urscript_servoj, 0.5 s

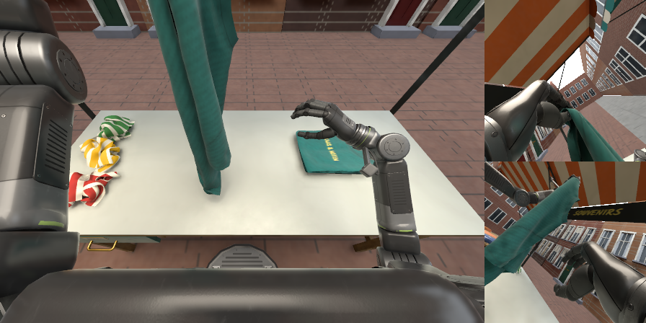R joints 10 31 7 114 108 -55 -52, 434 -170 1140, 43 75 -50, 25 43 87, 50, tips 15 14 124, 21 80 126, 4 80 125, -12 80 122, -27 81 109. L joints 102 16 -13 52 122 -85 -29, 434 103 1611, -10 -89 -45, 6 45 -89, 0, tips 15 -38 125, 22 -51 126, 3 -50 125, -12 -47 122, -28 -49 109. Torso joints 382. Base. Head 0 54. Camera 66 -1 1464, 59 0 -81, 0 -100 0
servoj([0.1753, 0.5359, 0.1277, 1.9981, 1.8921, -0.9677, -0.9153]) # right
rq_move(121) # right
set_thumb([0.015, 0.014, 0.124]) # right
set_index([0.021, 0.080, 0.126]) # right
set_middle([0.004, 0.080, 0.125]) # right
set_ring([-0.012, 0.080, 0.122]) # right
set_little([-0.027, 0.081, 0.109]) # right
servoj([1.7840, 0.2873, -0.2243, 0.9020, 2.1226, -1.4796, -0.4992]) # left
rq_move(255) # left
set_thumb([0.015, -0.038, 0.125]) # left
set_index([0.022, -0.051, 0.126]) # left
set_middle([0.003, -0.050, 0.125]) # left
set_ring([-0.012, -0.047, 0.122]) # left
set_little([-0.028, -0.049, 0.109]) # left
set_torso([0.382])
set_base([0.000, 0.000, 0.0000])
set_head([-0.0017, 0.9419])

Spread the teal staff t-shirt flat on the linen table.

servoj([0.2077, 0.4729, 0.1106, 1.9338, 1.9416, -0.9968, -1.0049]) # right
set_index([0.021, 0.080, 0.125]) # right
set_little([-0.027, 0.082, 0.109]) # right
servoj([1.8345, 0.2321, -0.2071, 0.7193, 2.1835, -1.6279, -0.5720]) # left
set_thumb([0.019, -0.071, 0.108]) # left
set_index([0.019, -0.031, 0.117]) # left
set_middle([0.005, -0.041, 0.120]) # left
